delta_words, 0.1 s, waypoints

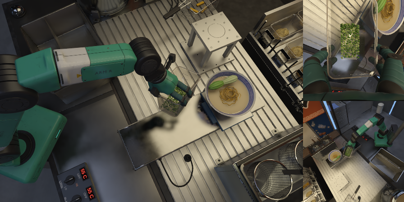R 84 688 271, 39 92 -5, 81 -37 -45, 96, tips 18 -54 147, 18 57 147, -18 48 145, -18 -54 146. Camera 991, 1 94 34, 100 -1 0

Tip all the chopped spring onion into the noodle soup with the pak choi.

R right 34 up 47 near 63 tipnear 7 ccw 5 tipright 1 close 15t500526499i500458497m500459494r500546493
